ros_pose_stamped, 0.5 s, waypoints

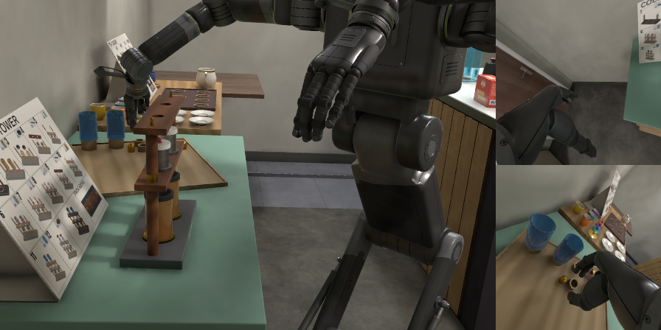R 197 -734 108, 0 0 -100, -55 -83 0, 38, tips 15 20 125, 24 73 126, 6 73 125, -10 40 66, -22 39 60. L 511 199 345, 0 0 -100, -100 0 0, 96, tips 15 12 123, 21 -106 124, 4 -106 125, -13 -107 122, -28 -104 102. Base. Camera 1139 632 528, -70 -65 -31, -69 72 4
right_pose: {position: {x: 0.1970, y: -0.7338, z: 0.1081}, orientation: {x: -0.958, y: 0.288, z: 0.001, w: 0.002}}
right_gripper: {position: 0.0380}
right_thumb: {thumb_x: 0.0149, thumb_y: 0.0201, thumb_z: 0.1245}
right_index: {index_x: 0.0236, index_y: 0.0731, index_z: 0.1255}
right_middle: {middle_x: 0.0064, middle_y: 0.0730, middle_z: 0.1249}
right_ring: {ring_x: -0.0099, ring_y: 0.0404, ring_z: 0.0663}
right_little: {little_x: -0.0216, little_y: 0.0389, little_z: 0.0602}
left_pose: {position: {x: 0.5106, y: 0.1988, z: 0.3447}, orientation: {x: -0.707, y: 0.707, z: -0.001, w: 0.001}}
left_gripper: {position: 0.0960}
left_thumb: {thumb_x: 0.0151, thumb_y: 0.0120, thumb_z: 0.1231}
left_index: {index_x: 0.0211, index_y: -0.1057, index_z: 0.1242}
left_middle: {middle_x: 0.0040, middle_y: -0.1062, middle_z: 0.1253}
left_ring: {ring_x: -0.0125, ring_y: -0.1069, ring_z: 0.1215}
left_little: {little_x: -0.0281, little_y: -0.1044, little_z: 0.1022}
base: {forward: 0.0000, left: 0.0000, turn_left: 0.000}

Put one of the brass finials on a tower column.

right_pose: {position: {x: 0.1842, y: -0.7581, z: 0.0662}, orientation: {x: -0.928, y: 0.372, z: 0.003, w: 0.001}}
right_gripper: {position: 0.0377}
right_thumb: {thumb_x: 0.0151, thumb_y: 0.0204, thumb_z: 0.1238}
right_index: {index_x: 0.0236, index_y: 0.0735, index_z: 0.1249}
right_middle: {middle_x: 0.0064, middle_y: 0.0732, middle_z: 0.1249}
right_ring: {ring_x: -0.0107, ring_y: 0.0405, ring_z: 0.0659}
right_little: {little_x: -0.0214, little_y: 0.0389, little_z: 0.0602}
left_pose: {position: {x: 0.5107, y: 0.1987, z: 0.3446}, orientation: {x: -0.707, y: 0.707, z: 0.000, w: 0.000}}
base: {forward: -0.0001, left: 0.0000, turn_left: 0.000}
